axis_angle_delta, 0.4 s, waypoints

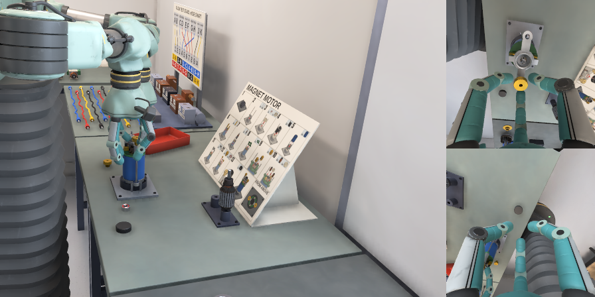R 378 -269 1000, 0 0 -100, -100 -2 0, 30, tips 0 -23 147, 20 11 147, -19 11 146. L 404 -61 965, 0 0 -100, 67 74 0, 31, tips 0 24 146, 20 -12 146, -20 -11 147. Base. Camera 391 -1198 1378, 19 91 -36, 98 -18 8

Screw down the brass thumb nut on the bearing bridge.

right position: 0.0 0.0 0.0; rotation: -0.50 -0.83 0.22 0.2; gripper: 3.0; thumb: 0.0 0.1 -0.1; index: 0.0 0.0 0.0; middle: 0.1 0.0 0.0
left position: 0.1 0.0 0.0; rotation: 0.00 0.00 1.00 60.4; gripper: 2.3; thumb: 0.0 -0.4 0.0; index: -0.3 0.2 0.0; middle: 0.5 0.2 0.0
base: 0.0 0.0 0.0
